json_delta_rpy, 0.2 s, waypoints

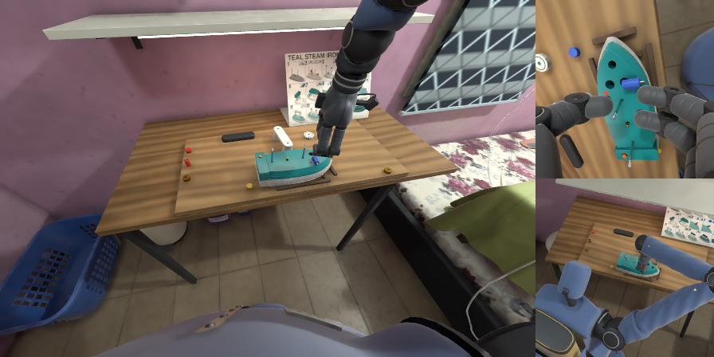R 563 -134 157, 19 6 -98, -98 6 -18, 24, tips 0 -25 158, 15 22 160, -15 22 160. Base. Head 3 48. Camera 133 -1 478, 67 3 -74, 5 -100 0

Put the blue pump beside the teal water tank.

{"arm": {"position": {"x": -3.3, "y": -1.9, "z": -0.6}, "rotation": {"roll": 3.5, "pitch": 2.5, "yaw": -23.3}, "thumb": {"thumb_x": 0.0, "thumb_y": 0.4, "thumb_z": 0.8}, "index": {"index_x": 0.0, "index_y": 0.5, "index_z": -0.1}, "middle": {"middle_x": 0.0, "middle_y": 0.0, "middle_z": -0.2}}, "base": {"forward": 0.0, "left": 0.1, "turn_left": 0.0}, "head": {"pan": 0.0, "tilt": -0.1}}
